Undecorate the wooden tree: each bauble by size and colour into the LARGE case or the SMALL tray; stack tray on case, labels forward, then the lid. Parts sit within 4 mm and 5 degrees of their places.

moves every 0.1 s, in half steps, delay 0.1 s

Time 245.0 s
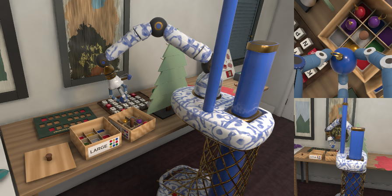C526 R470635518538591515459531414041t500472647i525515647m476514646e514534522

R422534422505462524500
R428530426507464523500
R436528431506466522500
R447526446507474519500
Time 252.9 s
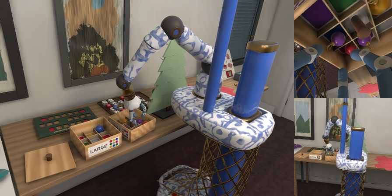C526 R495650498529592527523465591047t500455647i520511648m478513650e527528479

R504516505i495497499m504497499
R507522505m504497499
R508524507i498499499m504498499
R508522507m504498499
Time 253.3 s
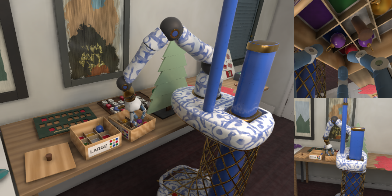C526 R496653499529592527523465591039t500455647i514508647m482510649e526529478

R505518506m504498499
R504510505m504498499
Rm504498499
Rm504498499
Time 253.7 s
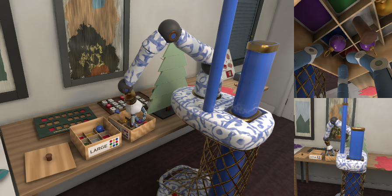C526 R498657500529592527523465591035t500455647i513508647m486508648e524531478

Rm504498499
R501502502m503498499
R503514510495500503500
R506526517490500507500
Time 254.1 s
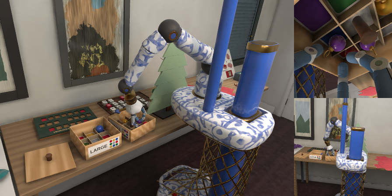C526 R498657500529592527523465591032t500455647i513508647m490506647e524531478

R511530517
R509528509
R507524505
R506518504
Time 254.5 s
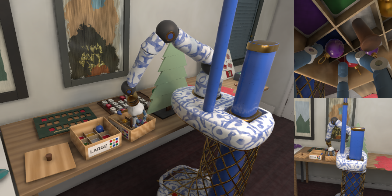C526 R499663503527594523524470592031t500455647i513508647m491505647e522533481

R506512504
R505510502
R503510501i502499501
Ri503499501
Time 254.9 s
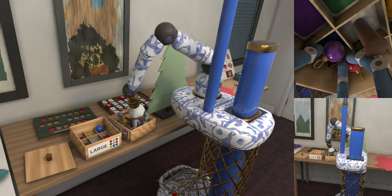C526 R501666503526594523524470592031t500455647i513508646m491505647e521535481

R500504500i504498501
R500502500499498498500
Ri503499501
Ri502499501
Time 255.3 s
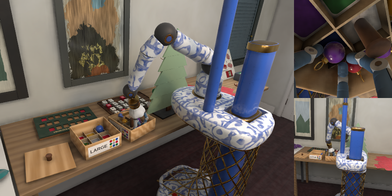C526 R501666503526594523524470592031t500455647i512508646m491505647e521535481

hold
hold
hold
Ri502499500
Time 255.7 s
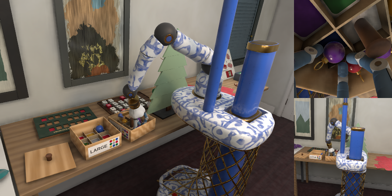C526 R501666503526594523524470592031t500455647i512508647m491505647e521535481

hold
hold
hold
R498502501i502499501
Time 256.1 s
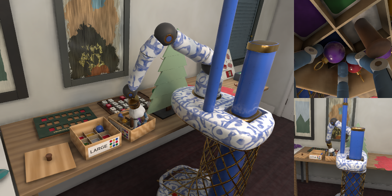C526 R501667503526594523524470592031t500455647i512508646m491505647e521535481

hold
hold
Ri502499501
R500502500
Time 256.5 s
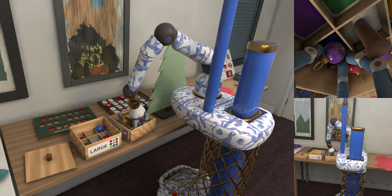C526 R501667503526594523524470592030t500455647i511508646m491505647e521535481

Rt500506500
Rt500507500
hold
Ri501500500
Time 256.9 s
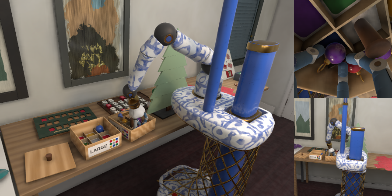C526 R501667503526594523524470592028t500459647i511508646m491505647e520535481

Rt500504500
Rt500505499m501499500
Rt500507499
Rm502498500
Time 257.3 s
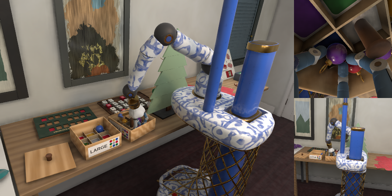C526 R501667503526594523524470592026t500462647i511509646m491506647e520535481

Rt500507498m502497499
Rm502496499
hold
hold
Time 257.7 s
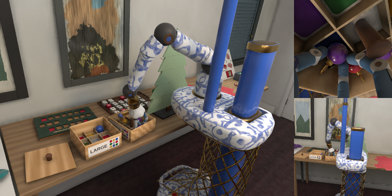C526 R501667503527594523524470593025t500463646i511509646m492506647e520535481

R497496499
R495488498498500501500
R490480494496498500500t500498501
R488474490492496502500t500497501
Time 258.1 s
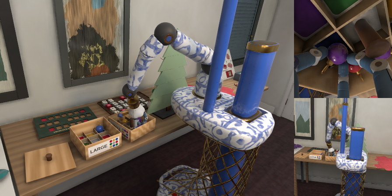C526 R500665503526594523524471593025t500464646i511510646m492506647e521534481

R482474486486494503500t500497501
R481478485477492502500
R478484482470490503500t500502499
R477492480466488503500t500505498
